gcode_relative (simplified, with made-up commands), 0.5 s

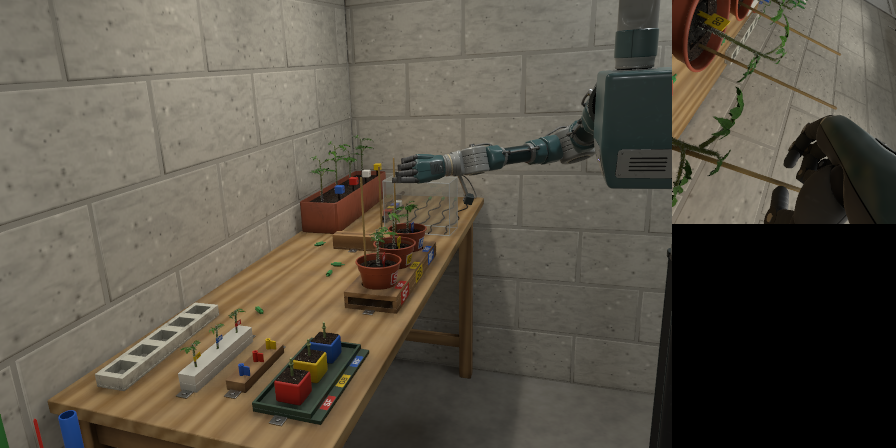R 594 -207 238, 96 -17 -20, 20 97 14, 10, tips 18 29 106, 18 65 108, 6 43 74, -10 39 64, -22 39 59. Base. Camera 216 1255 549, 34 -90 -27, -94 -34 -6

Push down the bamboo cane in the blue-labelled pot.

G91 G1 X-15.7 Y3.2 Z23.8 A10.4 B9.5 C-2.4 S10.9
M100 (ring) 0.1 0.9 0.4
